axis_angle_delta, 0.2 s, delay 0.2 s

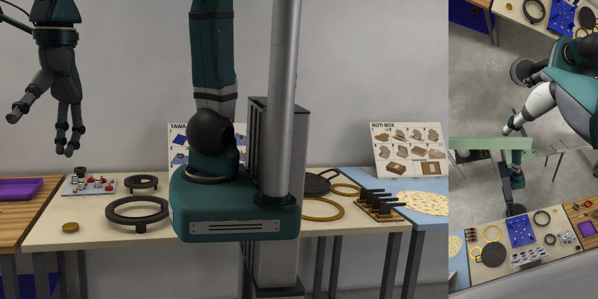R 351 278 1322, 26 54 -80, -35 -72 -60, 96, tips 15 -12 123, 21 106 124, 4 106 125. Base. Camera 140 902 1464, -12 -96 -26, -99 12 3

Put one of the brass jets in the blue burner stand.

position: -0.2 0.0 0.1; rotation: 0.12 -0.99 -0.08 0.1
base: 2.9 0.0 -0.3
